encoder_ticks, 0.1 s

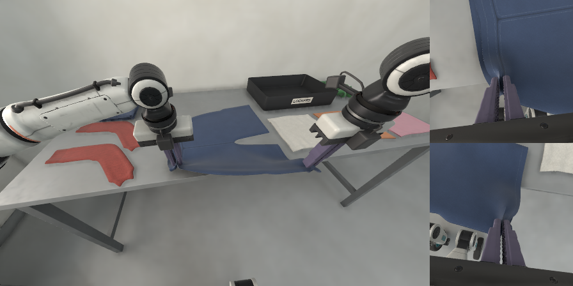R joints 108 74 -91 126 97 -94 48, 383 -303 130, 16 2 -99, 8 -100 0, 5. L joints 88 27 -79 105 82 -99 80, 462 84 89, 17 1 -99, 8 -100 1, 9. Torso joints 269. Base. Head -6 43. Camera 153 -8 444, 73 -7 -68, -10 -100 0
3275,2886,1018,3484,3151,980,2598,5,3051,2358,1153,3240,2975,926,2961,9,269,0,0,2048,1983,2537

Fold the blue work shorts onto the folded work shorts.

3281,2885,1025,3483,3177,954,2602,7,3051,2357,1160,3245,3000,911,2969,5,269,0,0,2048,1983,2537
